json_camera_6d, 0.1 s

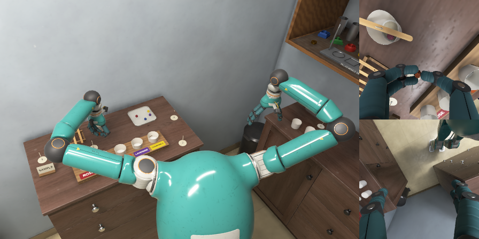R 393 0 1313, -4 72 69, -99 8 -13, 126, tips 0 -75 146, 12 74 147, -12 74 147. L -393 77 1411, -4 72 69, 89 34 -31, 3, tips 0 11 129, 12 -10 130, -12 -9 130. Base. Camera 1099, 4 -72 -69
{"right": {"position": [0.393, 0.000, 1.313], "rotation": [0.150, 0.685, -0.713, -0.988, 0.077, -0.133], "gripper": 0.126, "thumb": [0.000, -0.075, 0.146], "index": [0.012, 0.074, 0.147], "middle": [-0.012, 0.074, 0.147]}, "left": {"position": [-0.393, 0.077, 1.411], "rotation": [0.463, -0.599, 0.653, 0.886, 0.343, -0.312], "gripper": 0.003, "thumb": [0.000, 0.011, 0.129], "index": [0.012, -0.010, 0.130], "middle": [-0.012, -0.009, 0.130]}, "base": [0.000, 0.000, 0.000]}

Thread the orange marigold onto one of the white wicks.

{"right": {"position": [0.394, 0.000, 1.313], "rotation": [0.150, 0.685, -0.713, -0.988, 0.078, -0.133], "gripper": 0.126, "thumb": [0.000, -0.075, 0.146], "index": [0.012, 0.074, 0.147], "middle": [-0.012, 0.074, 0.147]}, "left": {"position": [-0.415, 0.090, 1.393], "rotation": [0.650, -0.507, 0.566, 0.759, 0.469, -0.452], "gripper": 0.000, "thumb": [0.000, 0.009, 0.129], "index": [0.012, -0.008, 0.130], "middle": [-0.012, -0.007, 0.130]}, "base": [0.000, 0.000, 0.000]}
